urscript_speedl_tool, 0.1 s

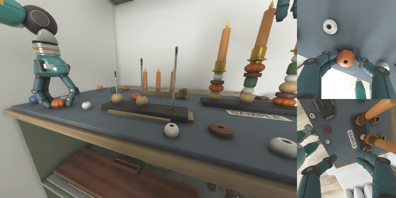R 275 -121 221, 1 100 1, 61 -1 79, 46, tips 0 -32 146, 12 31 147, -12 31 147. L -303 102 324, 0 100 -1, 100 0 7, 39, tips 0 28 145, 12 -28 146, -12 -28 146. Base. Head -4 16. Camera 131, 0 27 96, 100 0 0

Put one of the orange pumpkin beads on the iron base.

speedl(in_tool([0.000, 0.000, 0.000, 0.00, 0.00, 0.00]), a=5) # right
rq_move(160) # right
set_thumb([0.000, 0.000, 0.000]) # right
set_index([0.000, 0.000, 0.000]) # right
set_middle([0.000, 0.000, 0.000]) # right
speedl(in_tool([0.000, 0.000, 0.000, 0.00, 0.00, 0.00]), a=5) # left
rq_move(212) # left
set_thumb([0.000, -0.009, 0.000]) # left
set_index([0.000, 0.014, -0.001]) # left
set_middle([0.000, 0.014, 0.000]) # left
set_base([0.000, 0.000, 0.00])
set_head([0.00, 0.00])
